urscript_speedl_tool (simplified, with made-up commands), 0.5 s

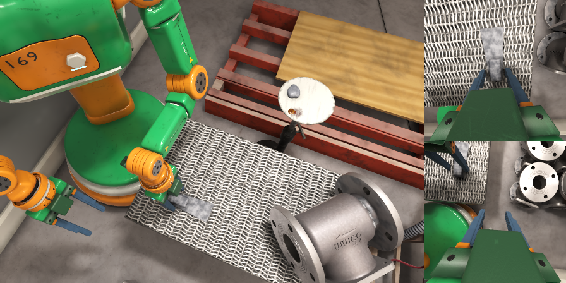R -273 670 120, 39 91 -16, -38 0 -92, 47. L -95 736 188, 14 99 -3, -37 3 -93, 46. Camera 1036, 0 90 43, 100 0 0

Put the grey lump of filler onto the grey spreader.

right: speedl(in_tool([0.012, -0.016, 0.006, 0.00, 0.00, 0.00]), a=5)
right: rq_move(105)
left: speedl(in_tool([0.030, -0.018, -0.089, -0.05, 0.02, 0.23]), a=5)
left: rq_move(109)
